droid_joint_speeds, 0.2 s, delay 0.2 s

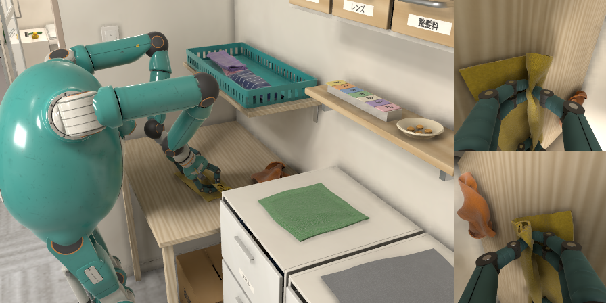R joints 103 23 -126 111 34 -62 -40, 443 -45 31, 61 2 -79, -79 0 -61, 3, tips 0 -12 144, 12 9 145, -12 8 145. L joints 107 27 -138 120 -157 59 153, 427 111 29, 60 -3 -80, 80 1 60, 4, tips 0 12 144, 12 -10 145, -12 -10 146. Torso joints 485. Base. Camera -68 -1414 868, 34 83 -43, 92 -39 -3

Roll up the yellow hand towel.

[0.09, 0.05, 0.01, -0.08, 0.35, 0.32, -0.27, 0.96, 0.000, -0.065, 0.026, 0.000, 0.047, 0.016, 0.000, 0.056, 0.016, 0.04, 0.15, 0.09, -0.05, 0.28, -0.34, -0.33, 1.00, 0.000, 0.020, 0.010, 0.000, -0.017, 0.007, 0.000, -0.016, 0.010, 0.000, 0.000, 0.000, 0.00]
